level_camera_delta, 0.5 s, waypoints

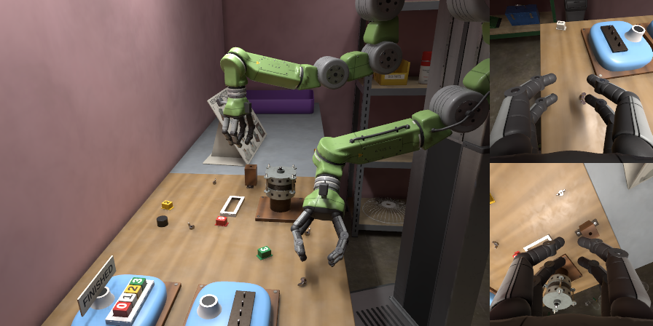R -33 389 1167, 0 100 0, 64 0 77, 19, tips 19 -17 146, 18 18 146, -18 18 147, -18 -18 147. L 139 487 667, -25 64 -73, -95 0 32, 46, tips 18 31 146, 18 -31 147, -18 -31 146, -18 31 146. Base. Camera 563, -1 37 93, 100 4 0

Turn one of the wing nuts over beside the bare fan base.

R500500500500500500501t500500500i500501500m500500500r500500500 L489509490522448498489t500495500i500506500m500506500r500495500 B500500500
